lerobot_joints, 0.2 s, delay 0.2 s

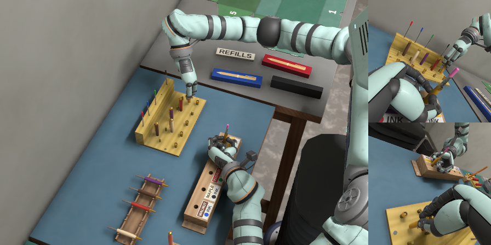R joints 68 40 -32 71 143 -128 -31, 540 -162 922, 0 0 -100, -46 89 0, 0, tips 14 32 104, 18 42 105, 4 47 106. L joints 41 48 -57 128 13 -33 141, 408 -31 915, -8 -97 -22, -99 6 9, 0, tips 15 -30 91, 16 -48 92, 6 -37 54. Torso joints 204. Base. Camera 319 777 1999, 15 -60 -78, -97 -24 0
{"right_j1.pos": 68.2, "right_j2.pos": 40.5, "right_j3.pos": -32.3, "right_j4.pos": 71.3, "right_j5.pos": 143.4, "right_j6.pos": -127.5, "right_j7.pos": -31.4, "right_grip.pos": 0, "right_thumb_x.pos": 13.6, "right_thumb_y.pos": 31.7, "right_thumb_z.pos": 104.0, "right_index_x.pos": 18.0, "right_index_y.pos": 42.4, "right_index_z.pos": 105.0, "right_middle_x.pos": 3.8, "right_middle_y.pos": 46.7, "right_middle_z.pos": 106.1, "left_j1.pos": 40.5, "left_j2.pos": 47.5, "left_j3.pos": -56.8, "left_j4.pos": 128.2, "left_j5.pos": 13.4, "left_j6.pos": -33.2, "left_j7.pos": 141.4, "left_grip.pos": 0, "left_thumb_x.pos": 14.7, "left_thumb_y.pos": -30.1, "left_thumb_z.pos": 90.5, "left_index_x.pos": 15.5, "left_index_y.pos": -48.0, "left_index_z.pos": 91.8, "left_middle_x.pos": 5.6, "left_middle_y.pos": -37.5, "left_middle_z.pos": 53.8, "t1.pos": 203.8, "forward.pos": 0.0, "left.pos": 0.0, "turn_left.pos": 0.0}

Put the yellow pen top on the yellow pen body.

{"right_j1.pos": 72.7, "right_j2.pos": 45.6, "right_j3.pos": -32.9, "right_j4.pos": 79.3, "right_j5.pos": 145.3, "right_j6.pos": -121.5, "right_j7.pos": -18.9, "right_grip.pos": 0, "right_thumb_x.pos": 13.1, "right_thumb_y.pos": 37.2, "right_thumb_z.pos": 102.2, "right_index_x.pos": 17.7, "right_index_y.pos": 40.1, "right_index_z.pos": 104.1, "right_middle_x.pos": 3.3, "right_middle_y.pos": 42.6, "right_middle_z.pos": 104.6, "left_j1.pos": 40.4, "left_j2.pos": 47.5, "left_j3.pos": -56.8, "left_j4.pos": 128.4, "left_j5.pos": 13.4, "left_j6.pos": -33.4, "left_j7.pos": 141.5, "left_grip.pos": 0, "left_thumb_x.pos": 14.8, "left_thumb_y.pos": -31.5, "left_thumb_z.pos": 89.7, "left_index_x.pos": 16.2, "left_index_y.pos": -42.6, "left_index_z.pos": 88.7, "left_middle_x.pos": 5.6, "left_middle_y.pos": -37.0, "left_middle_z.pos": 54.5, "t1.pos": 203.8, "forward.pos": 0.0, "left.pos": 0.1, "turn_left.pos": 0.0}
